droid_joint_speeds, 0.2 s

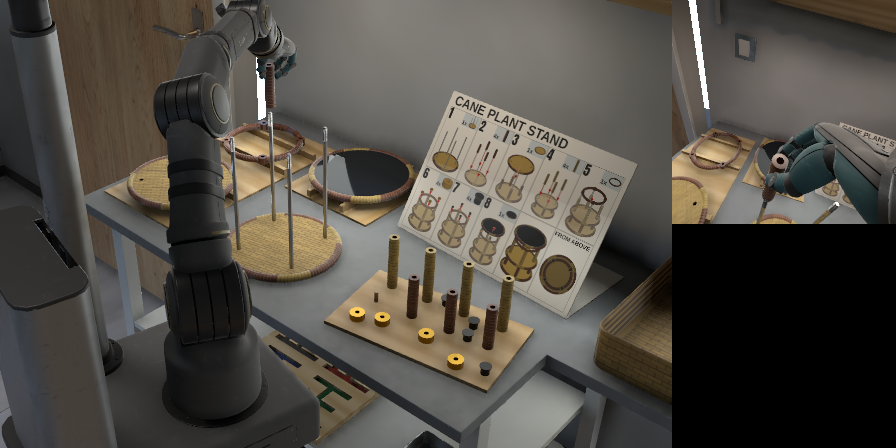R joints -71 35 -31 61 10 42 55, 451 495 345, -2 50 -86, 100 5 0, 14, tips 13 24 105, 18 51 106, 3 52 105. Torso joints 583. Base. Camera -338 -874 1005, 48 70 -53, 83 -56 1

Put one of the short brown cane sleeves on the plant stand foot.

[-0.03, -0.01, 0.01, 0.18, -0.01, -0.16, 0.01, 1.00, 0.000, 0.000, 0.000, 0.000, 0.000, 0.000, 0.000, 0.000, 0.000, 0.000, 0.000, 0.000, 0.00]
